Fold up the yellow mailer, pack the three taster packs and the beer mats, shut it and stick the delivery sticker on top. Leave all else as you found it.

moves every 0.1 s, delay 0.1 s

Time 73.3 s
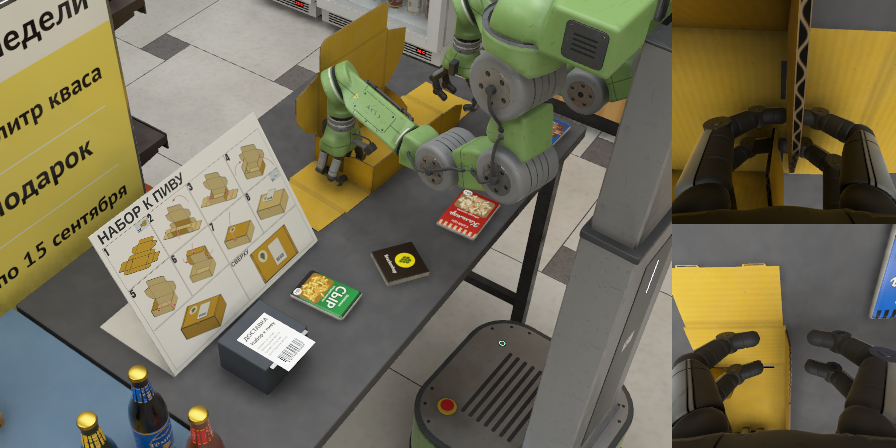C544 R570813667500600499575500434046t519469630i518531630m482530630r482469630e626764618 L501827621499600501435500424000t519510627i518497627m482484627r482501627e549764561

R483522513
R472512523
R467508525
R467509520
R468509505m500499500
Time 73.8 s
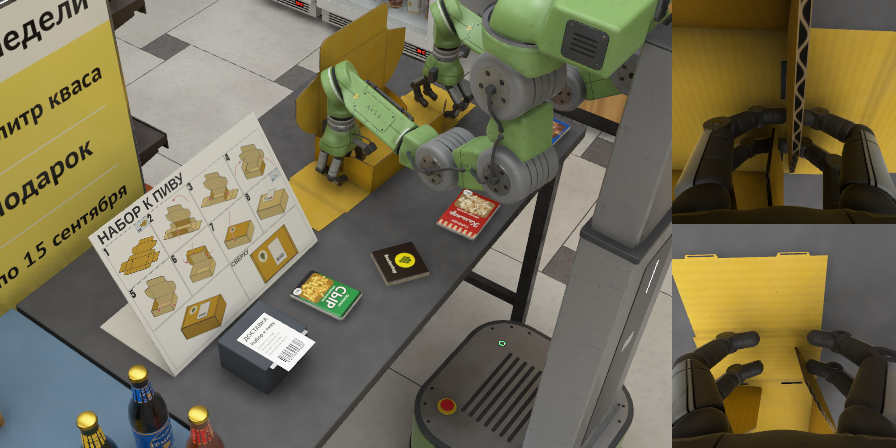C544 R557821676501600499575499434046t519469630i518531630m482532630r482469630e615766627 L501827621499600501435500424000t519510627i518497627m482484627r482501627e549764561

R469508491
R473507482
R475506478
R477505476
R477504475
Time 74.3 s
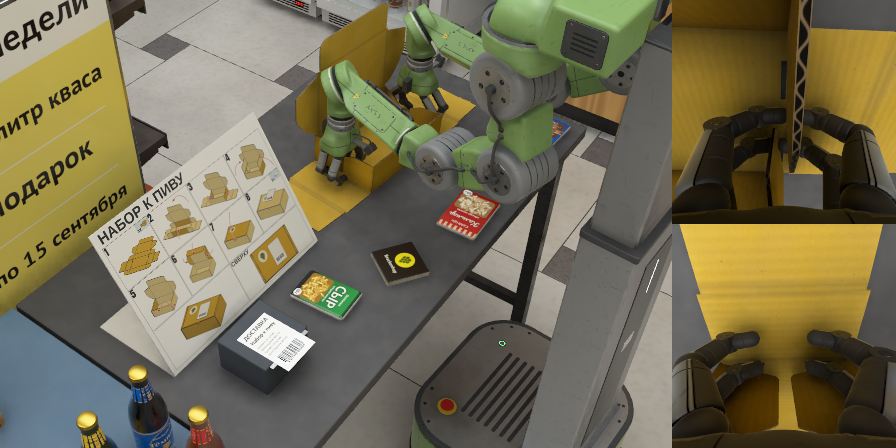C544 R544824667500600499575500434046t519469630i518531630m482531630r482469630e608767627 L501827621499600500435500424000t519510627i518497627m482484627r482501627e549764561

R478502476
R480501479
R487500487
R492497494m500500501
R490489492
